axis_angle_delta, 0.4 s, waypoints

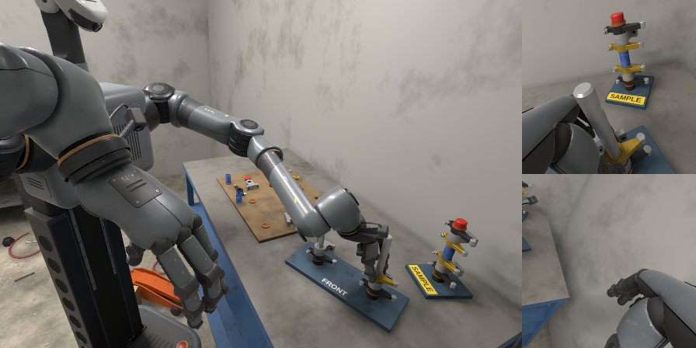R 548 -258 331, 0 0 -100, 100 0 0, 96, tips 17 -13 122, 29 106 123, 6 107 125, -18 107 121. L 781 143 86, 29 -18 -94, -31 -95 8, 13, tips 18 -26 124, 25 -65 126, 6 -45 63, -14 -43 56. Base. Camera 743 -440 586, -38 81 -44, 90 44 3

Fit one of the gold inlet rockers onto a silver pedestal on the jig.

right position: 0.0 0.0 0.0
left position: 0.0 0.0 2.0; rotation: -0.20 0.13 -0.97 0.5; gripper: 2.2; thumb: 0.0 0.7 0.0; index: 0.1 -0.8 -0.1; middle: 0.0 0.1 0.3; ring: 0.0 0.1 0.4
base: 0.0 0.0 0.0
